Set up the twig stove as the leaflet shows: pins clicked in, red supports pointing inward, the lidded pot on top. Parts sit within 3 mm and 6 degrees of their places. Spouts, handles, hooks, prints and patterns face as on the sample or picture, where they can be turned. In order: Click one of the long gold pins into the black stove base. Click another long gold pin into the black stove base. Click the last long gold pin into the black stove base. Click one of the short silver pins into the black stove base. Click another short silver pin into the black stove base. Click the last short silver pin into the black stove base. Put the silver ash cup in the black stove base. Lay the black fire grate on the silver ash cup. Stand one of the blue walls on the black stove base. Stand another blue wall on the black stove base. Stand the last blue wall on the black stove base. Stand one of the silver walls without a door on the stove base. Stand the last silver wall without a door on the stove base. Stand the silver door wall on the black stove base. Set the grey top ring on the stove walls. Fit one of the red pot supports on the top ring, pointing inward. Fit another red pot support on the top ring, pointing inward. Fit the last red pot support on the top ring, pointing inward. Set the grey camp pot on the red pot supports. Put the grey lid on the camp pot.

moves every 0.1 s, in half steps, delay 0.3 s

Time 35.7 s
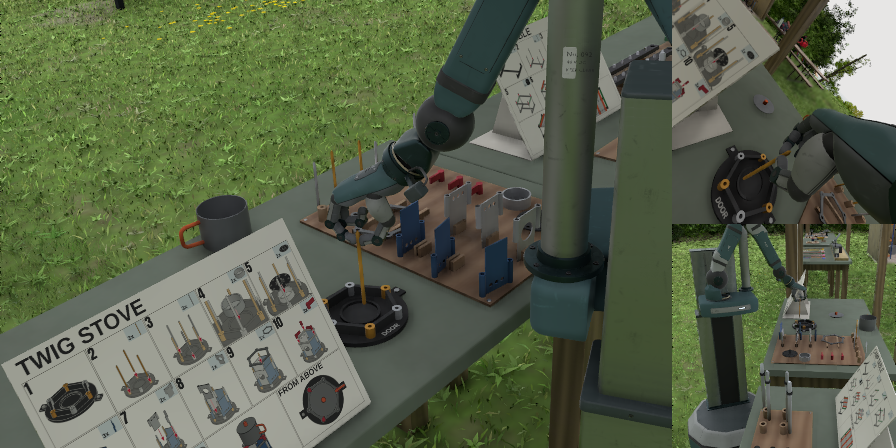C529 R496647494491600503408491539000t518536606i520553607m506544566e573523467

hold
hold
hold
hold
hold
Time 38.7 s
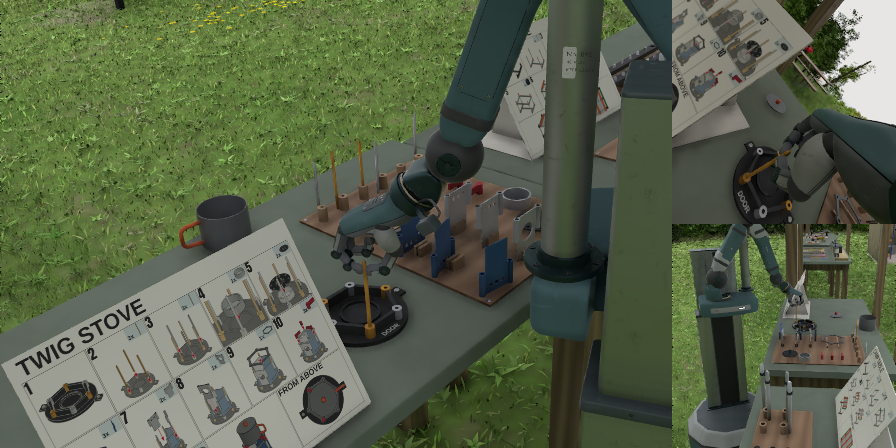C529 R497655490490599503407490535000t518536606i520553607m506544566e566527468

R500502500t502506498i501493496
R500506500t502512494i502489492
R500510500t503516491i503485489m500501499
R500512500m500501498
R502514500t502517491m500501498
R502516500m500501498
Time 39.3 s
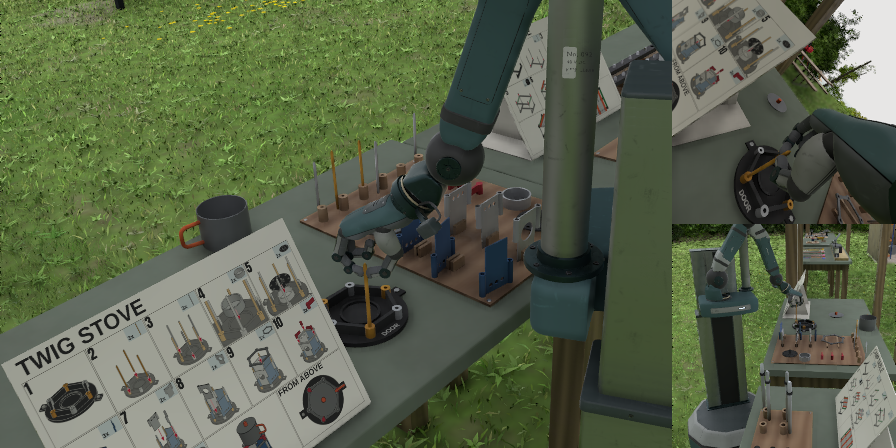C529 R498657490490599503407490535000t518537606i519552607m506544566e566527469

hold
Rt502517491i503485491m500500499
hold
hold
R502512500
R502508500
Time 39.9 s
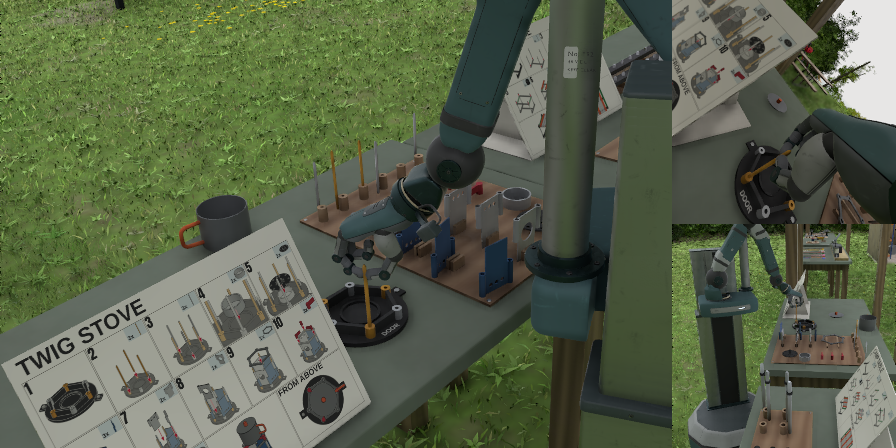C529 R497657489490599503407489535000t518537606i519553607m507545563e565528469

R502504502
R502502502
R500500500
R500498500
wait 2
Rt501513492i502488492
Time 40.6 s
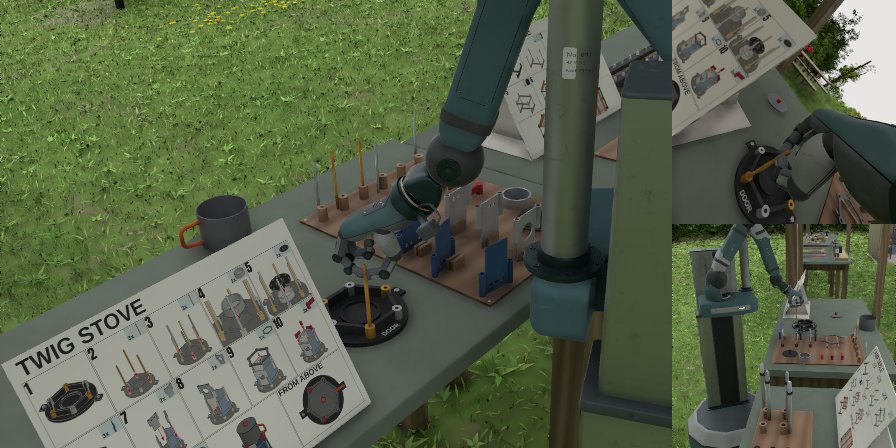C529 R497657489490599503407490535000t518537607i519552608m507545563e565527469

R502502502t501505498i501496498
Rt500499500i500501500
Rt500496500i500503500
Rt499494501i499505500
Rt499493500i498509499m500499505
Rt499498500m500500506
Ri499504500m500500506
R500498500m500500506
R500494500m500499505
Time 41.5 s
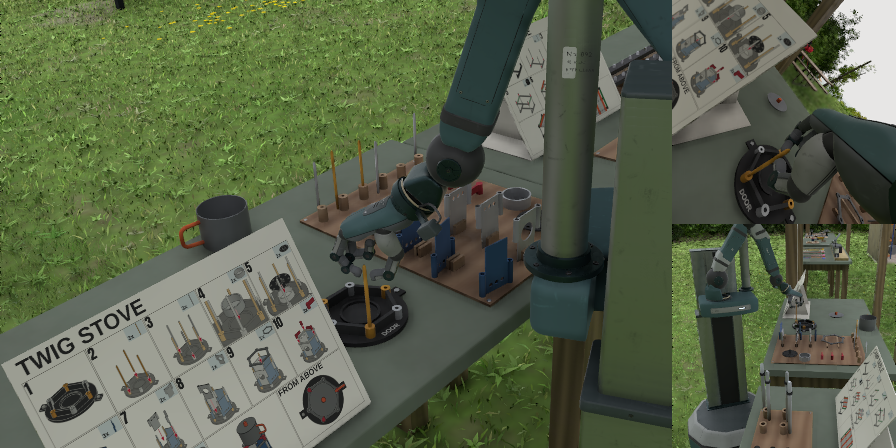C529 R498657490490599503407490535006t518531607i518560608m507544565e565527469

R500486498
R500470500
R501456504m500500501
R501450528500506500500
R502454557500512500500
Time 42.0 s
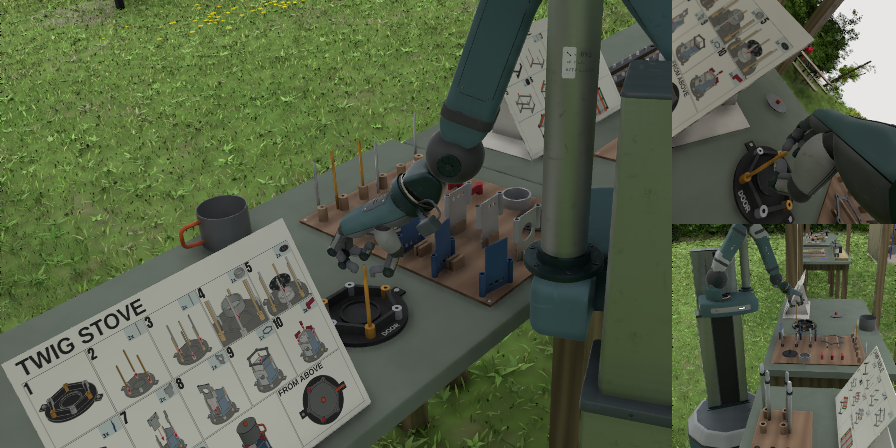C529 R498655489490599503407490535006t517532607i518562608m507544573e566527468

R503470581500518500500
R504488597500522500500
R505500605500522500500
R505504607502520500500
R507504606502520500500
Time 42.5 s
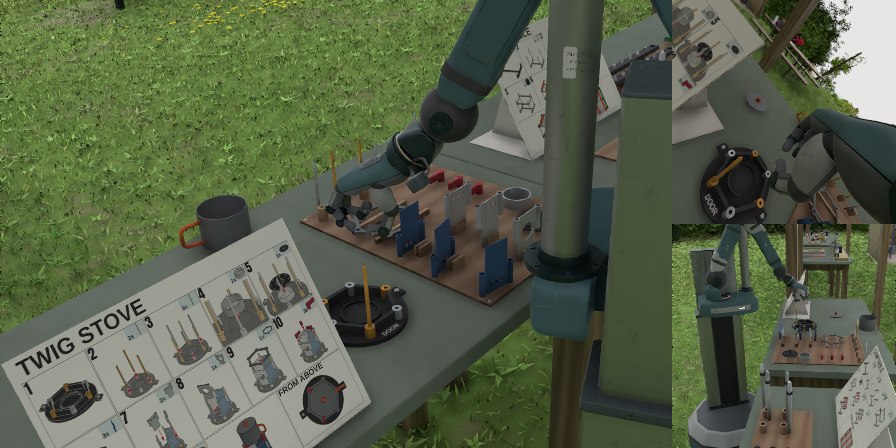C529 R498644503490599504411490545006t517532607i518562608m507543574e575522468

R508506608500520500500
R508506608500518500500
R508506608502518500500
R507506606502516500500
R507506606502516500500
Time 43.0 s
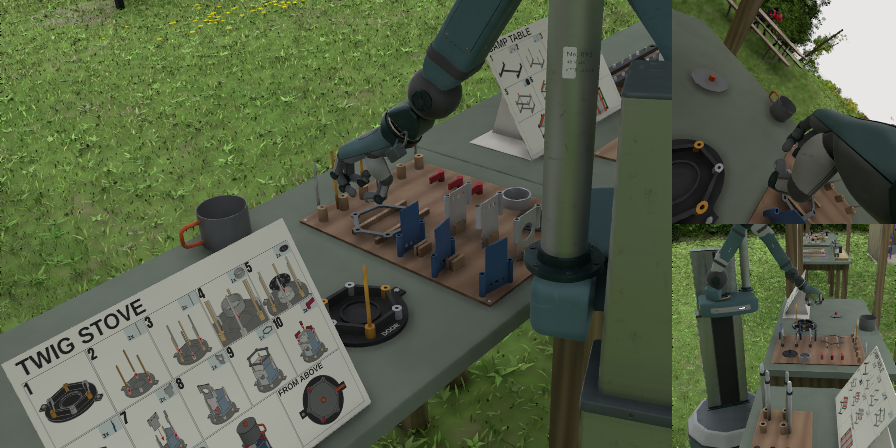C529 R499645531492600505421490561006t517532607i518562608m507544574e572526479

R507506606502516500500
R505504607502514500500
R505504605502514500500
R507506604502514502500
R507506604502512502500
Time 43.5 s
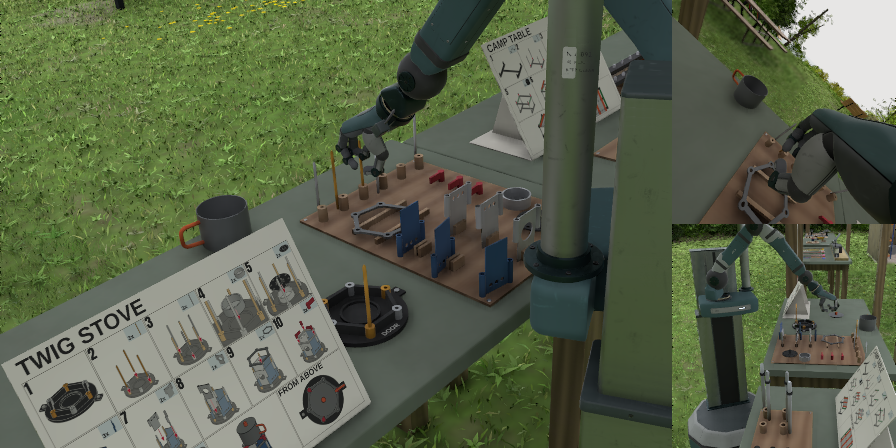C529 R500647559493600507431491572006t517532607i518562608m507544574e569534492

R507506604502512500500
R506504601500510500500
R507504592500510500500
R506504576502508500500
R504502556
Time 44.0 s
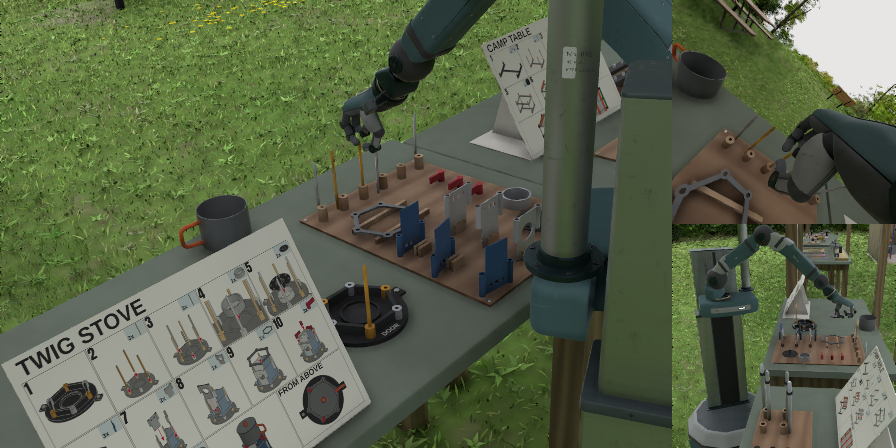C529 R501649588494600507440491579006t517532607i518562608m507544574e567545505

R502500534502502502500
R501500518
hold
R502500502500500500500
hold
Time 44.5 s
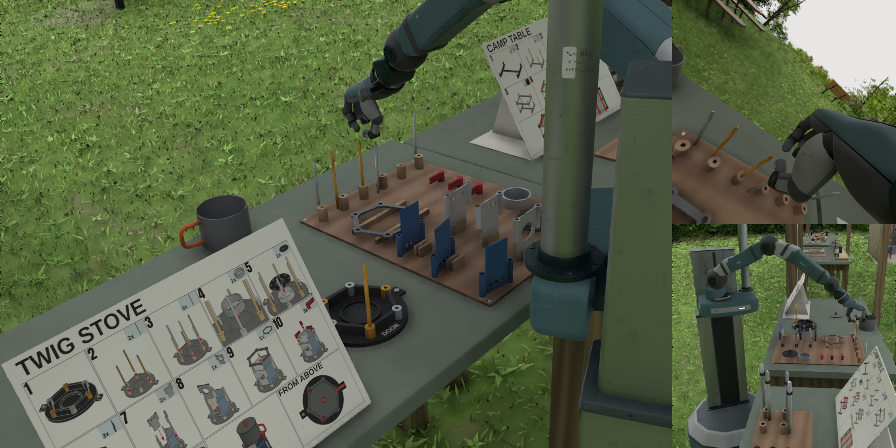C529 R501649604494600508444490582006t517532607i518562608m507544574e566556514

hold
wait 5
R498504498
R497510496
R495520495
R493526493500498500500
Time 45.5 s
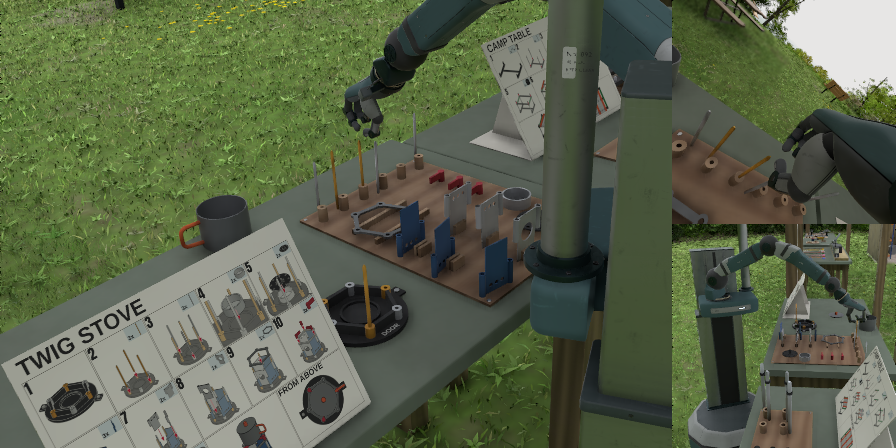C529 R501649604495600508444490582006t517532607i518562608m507544574e566557514

R493528493
R495524495
R498516498
R498508500
R500504500
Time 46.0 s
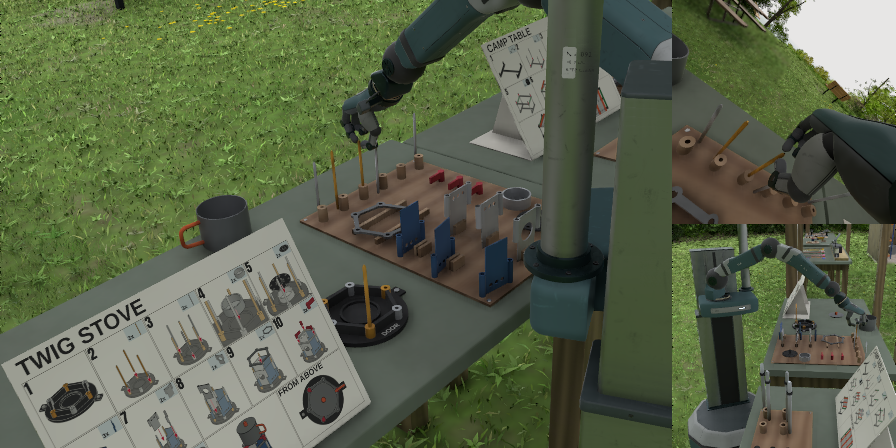C529 R500656603494600508443490582006t517532607i518562608m507544574e565559515

hold
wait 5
Rt500505500i500495500
hold
Ri501495500
Ri501495500
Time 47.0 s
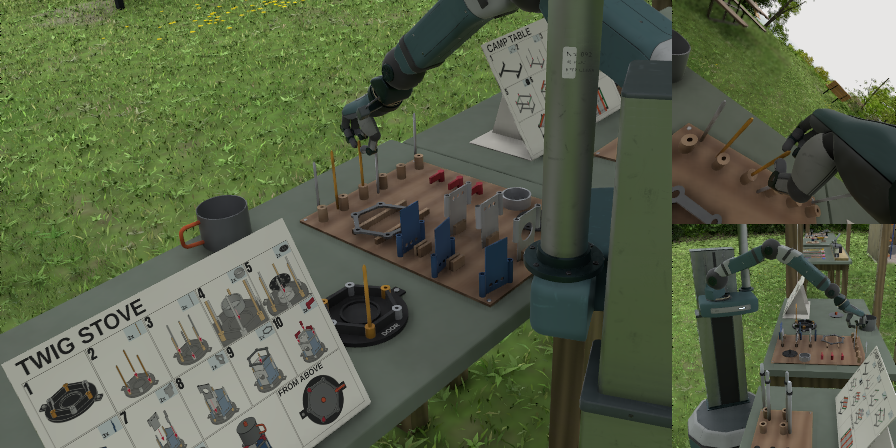C529 R499657603494600508443490582006t517532607i518562608m507544574e564561516

Ri500495500
Rt500496500i500495500
Rt500498499i500499499
Rt501502498i501498498m500500498
Rt501503498m500500497
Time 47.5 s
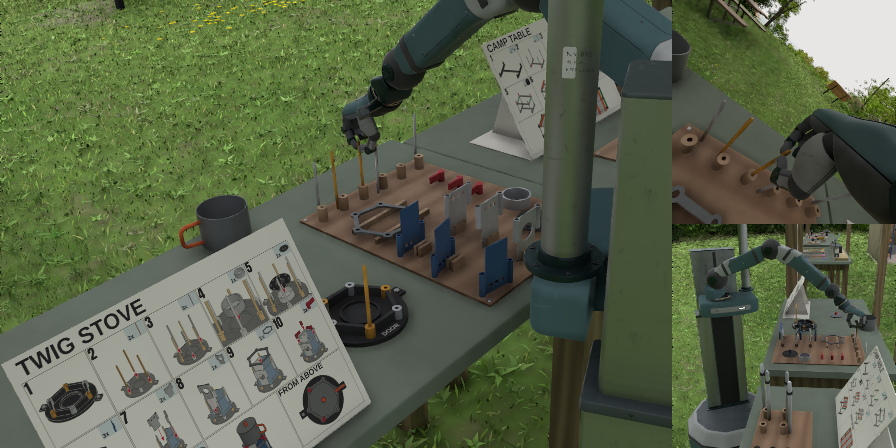C529 R499657603494600508443490582000t517537607i519555608m507544574e564561516

Rt501504499i501497499m500500497
Ri500497499m500500497
Rm500500497
Rt500503499m500500497
Rm500500497
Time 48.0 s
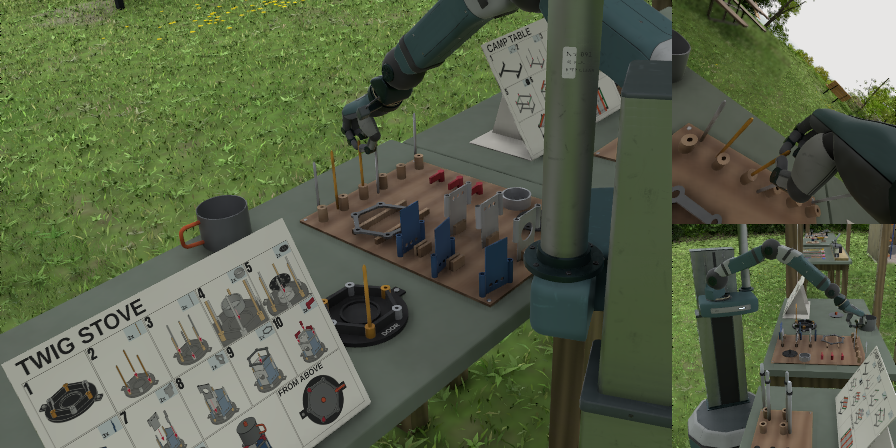C529 R499657603494600508443490582000t518536606i520553607m507544571e564561516

Ri501497499m500500497
R500496500
R500490498
R500478498
R500460500
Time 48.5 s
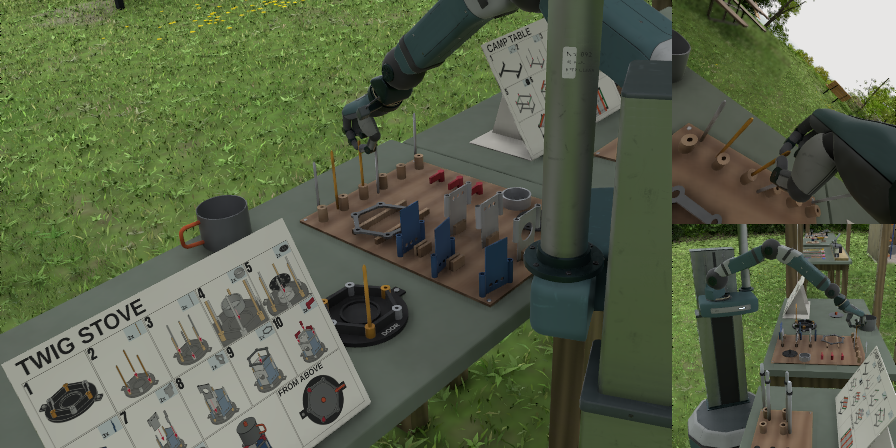C529 R499657603494600508443490582000t518536606i519553608m507544566e564561516

R501446492
R498438478500498500500
R493444452500494500500
R490466425500492500500
R489486404500490500500
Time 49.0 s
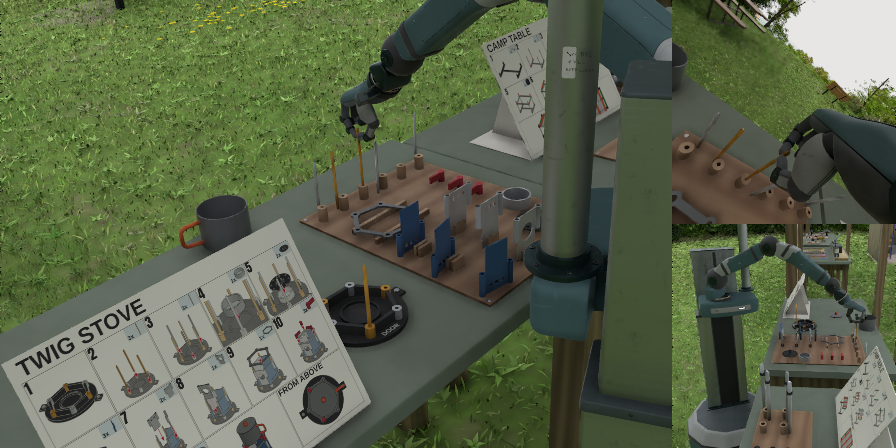C529 R499648601494600508443490582000t518536606i520553608m507544566e566553512

R488498399500488500500
R487504395500486498500
R485506395498486498500
R485506395498486500500
R485506395500486500500
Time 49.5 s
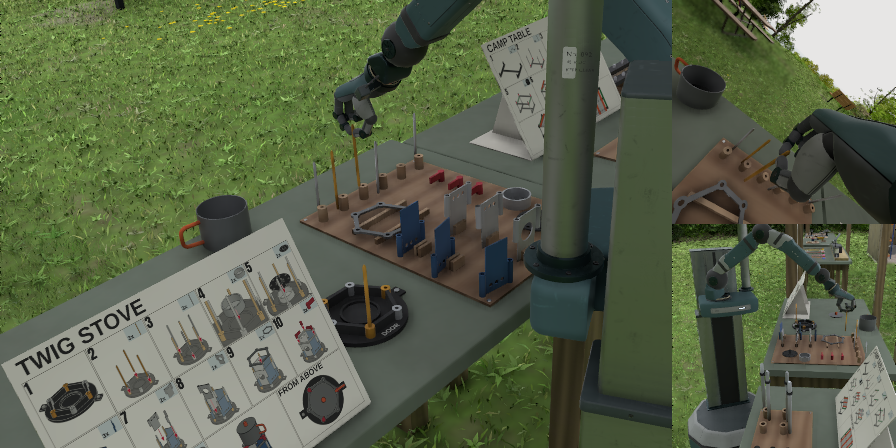C529 R497641582493599508437489577000t518536606i520553608m507544566e568542502

R484506393498484500500
R484506393498484500500
R484508393498484500500
R484508393498482500500
R484506393500482500500
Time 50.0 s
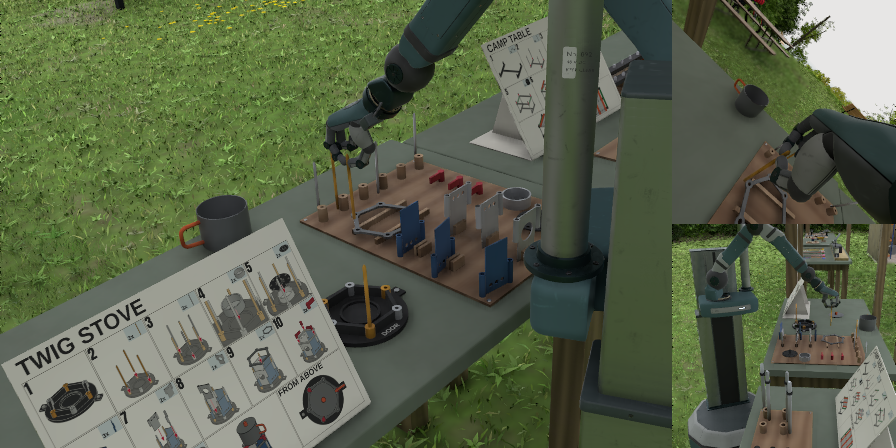C529 R494643553492599507427489567000t518536606i520553608m507544566e568533489

R485506395500480500500
R485506395498480498500
R486506399498482498500
R488506411498484500500
R489504429500486500500
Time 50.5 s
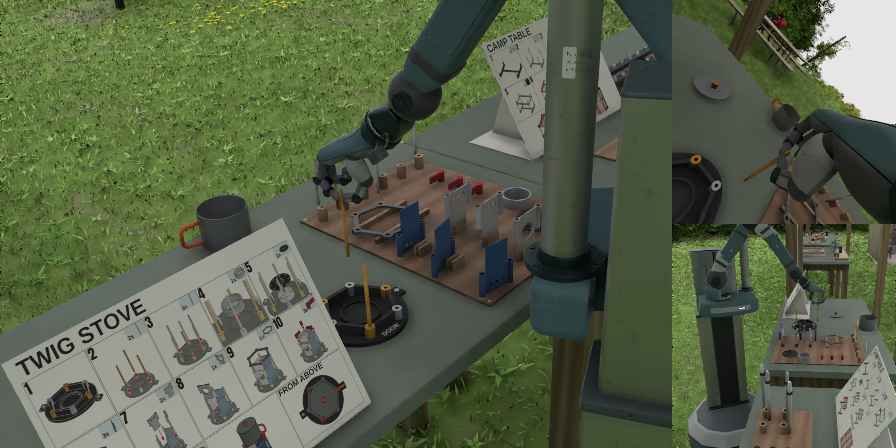C529 R490645522491599506416489552000t518536606i520553608m507544566e568528477

R493502450500490500500
R495502470
R497500484498498500500
R499500494
hold
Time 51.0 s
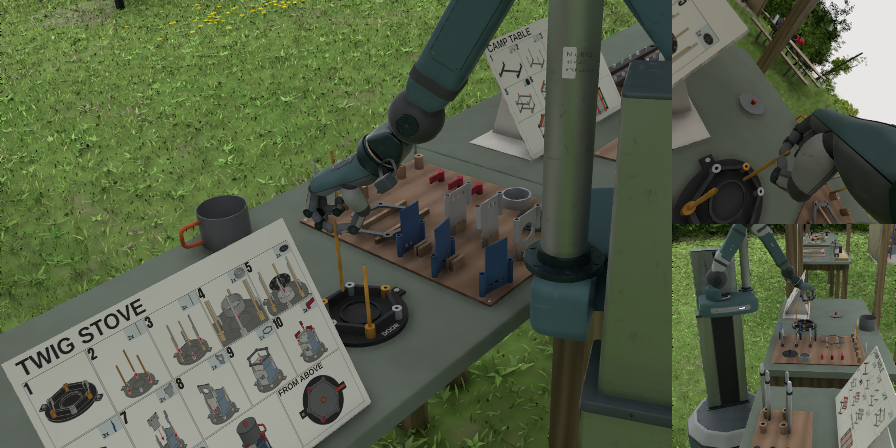C529 R488646504491599504410490541000t518536606i520553608m507544566e568526471

hold
hold
hold
hold
hold
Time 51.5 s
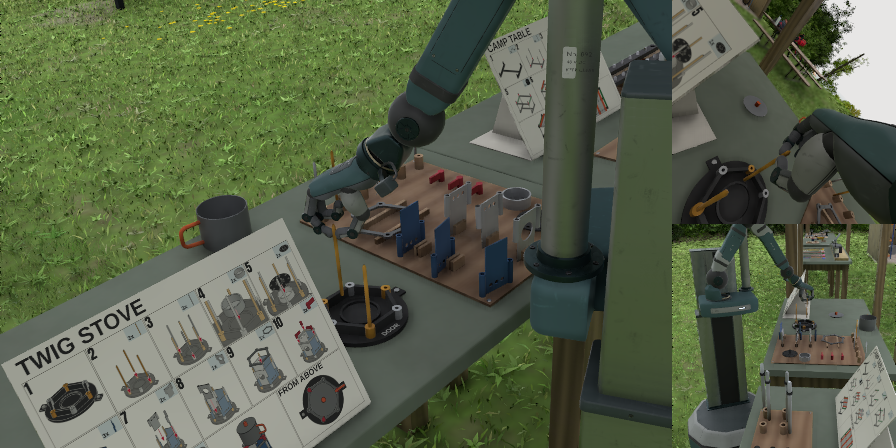C529 R487647503491599504409490541000t518536606i520553608m507544566e568526471

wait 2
R496500503
R491500506
R484502511500500502500
R479504516500502502500
R475506519500502502500
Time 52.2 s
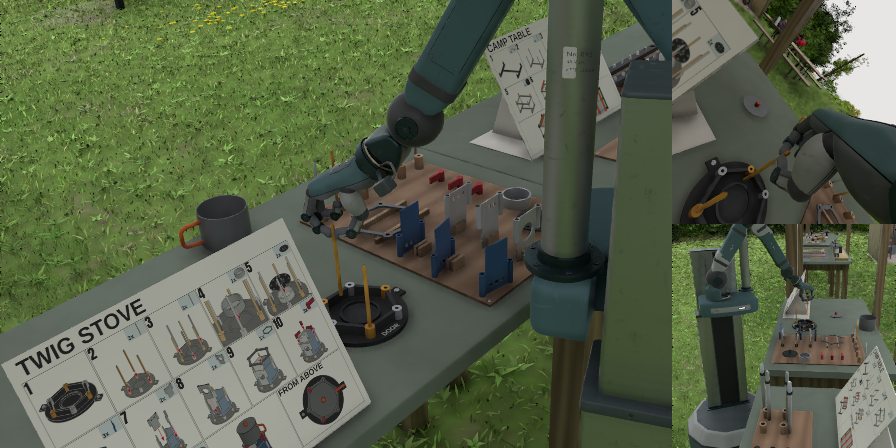C529 R487647503491599504409490541000t517536606i520553608m507544566e568526471

R475510519
R481516516
R489524508
R496522503500500502500
R500516500
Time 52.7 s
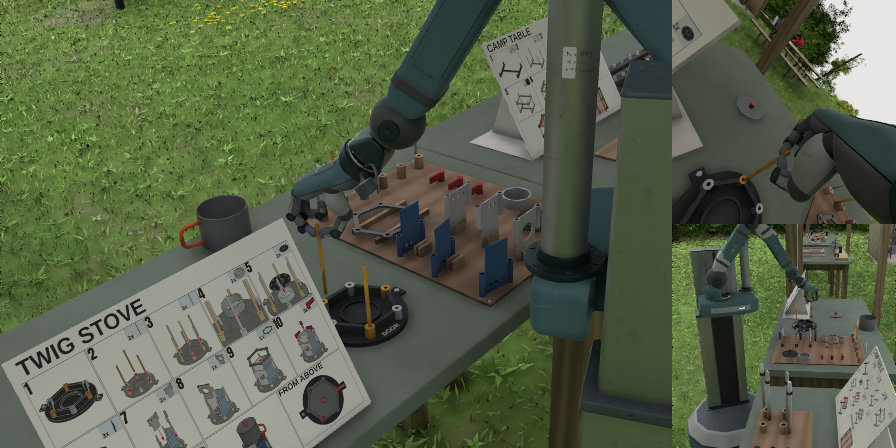C529 R480649507490599504410489542000t517536606i520553608m507544566e563530473

R502512500
hold
R500502500
hold
hold
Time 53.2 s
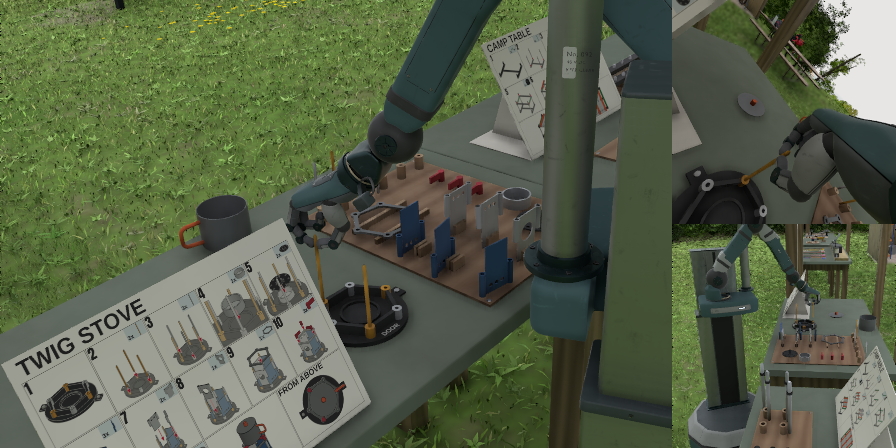C529 R480654508489599504410488542000t517536606i520553608m507544566e560533475

hold
R502500500
R502504500
R500506500
R500508500
R500508500
hold
R500502500
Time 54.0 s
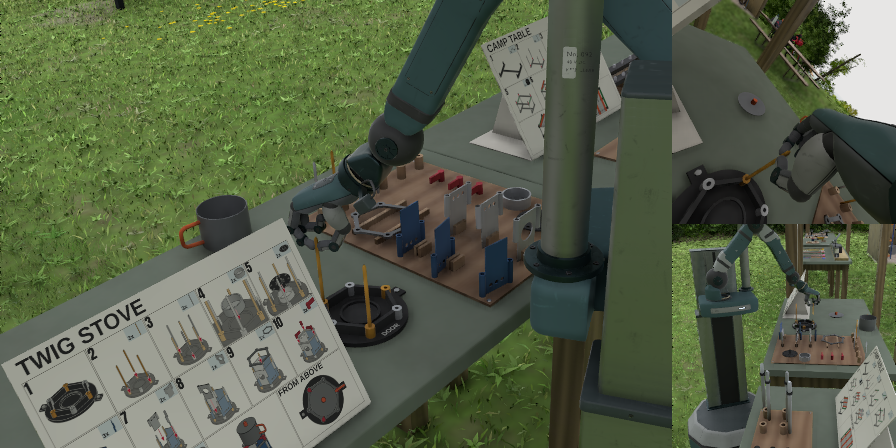C529 R480654508489599504410488542000t518536606i520553608m507544566e559533476

hold
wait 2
R500502500t502507497i501493495
R500504500t503512494i502488492
R500510500t503516491i503485489m500501499
R502512500m500501498
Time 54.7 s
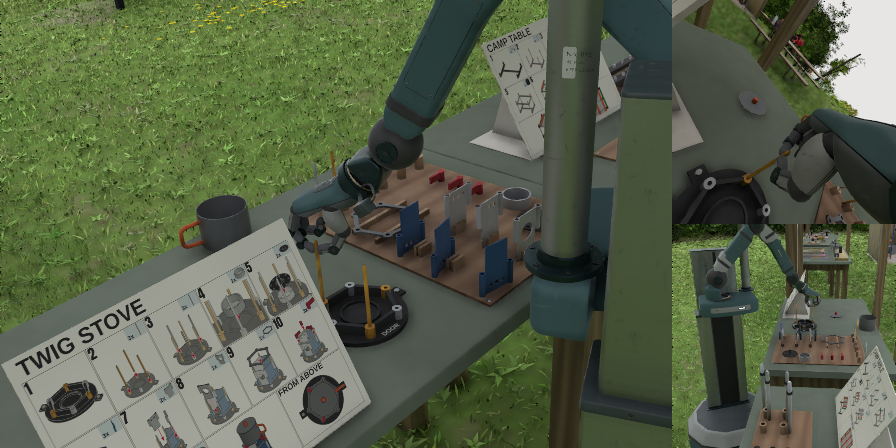C529 R480656508489599504410488542000t517536606i520553608m507544566e558534476

R502512500t503517491
R502514500
Rm500500499
R502516500
hold
